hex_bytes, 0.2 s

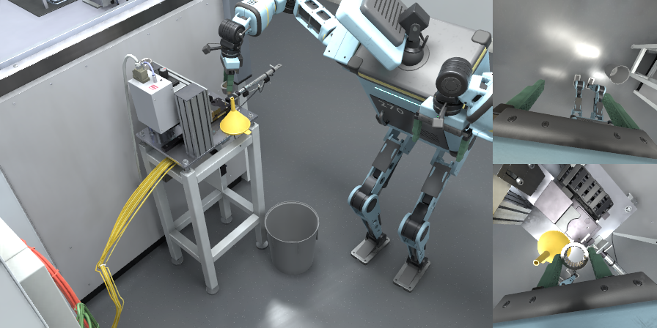R -147 1049 1567, -16 99 -6, -23 2 97, 49. L 422 880 974, 0 100 0, -72 0 69, 110. Camera 1986, -5 68 73, 100 8 0

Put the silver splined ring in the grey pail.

6F379A7EB78371396BA3D800800800800800800000
